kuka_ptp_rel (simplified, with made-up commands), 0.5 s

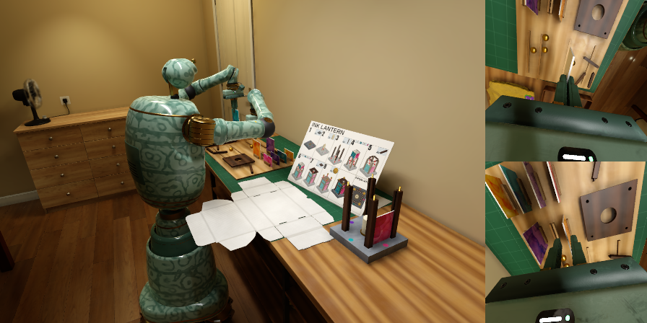R joints 89 7 -66 77 128 -142 -136, 541 -20 141, -1 -2 -100, -97 24 0, 18. L joints 110 33 -75 88 151 -136 8, 531 167 257, -1 -6 -100, -98 20 0, 2. Torso joints 259. Base. Camera -457 -1265 660, 54 75 -39, 80 -60 -6

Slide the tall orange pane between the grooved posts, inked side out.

R: PTP_REL {A1 0.25, A2 -3.16, A3 0.34, A4 -3.35, A5 -1.52, A6 0.25, A7 -1.88}
L: PTP_REL {A1 9.64, A2 13.04, A3 -6.68, A4 3.78, A5 8.80, A6 -0.74, A7 -6.98}
L: GRIP(0.0)
SET_torso({t1 -0.8})
